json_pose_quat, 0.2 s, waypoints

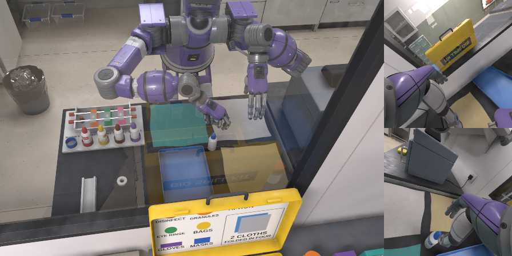R 447 23 156, -2 9 -100, 50 86 7, 52, tips 15 13 125, 23 80 126, 6 80 125, -10 40 66. L 549 95 367, 1 0 -100, -100 9 -1, 96, tips 15 12 123, 21 -106 124, 4 -106 125, -13 -107 122. Base. Camera 1295 -255 1169, -63 14 -76, 16 99 5
{"right": {"position": [0.447, 0.023, 0.156], "rotation": [0.020, -0.257, -0.965, -0.042], "gripper": 0.052, "thumb": [0.015, 0.013, 0.125], "index": [0.023, 0.080, 0.126], "middle": [0.006, 0.080, 0.125], "ring": [-0.010, 0.040, 0.066]}, "left": {"position": [0.549, 0.095, 0.367], "rotation": [0.005, -0.674, 0.739, -0.003], "gripper": 0.096, "thumb": [0.015, 0.012, 0.123], "index": [0.021, -0.106, 0.124], "middle": [0.004, -0.106, 0.125], "ring": [-0.013, -0.107, 0.122]}, "base": [0.000, 0.000, 0.000]}

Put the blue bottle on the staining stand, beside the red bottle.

{"right": {"position": [0.451, 0.024, 0.149], "rotation": [0.005, -0.256, -0.966, -0.024], "thumb": [0.015, 0.013, 0.124], "ring": [-0.010, 0.041, 0.066]}, "left": {"position": [0.549, 0.095, 0.366]}}
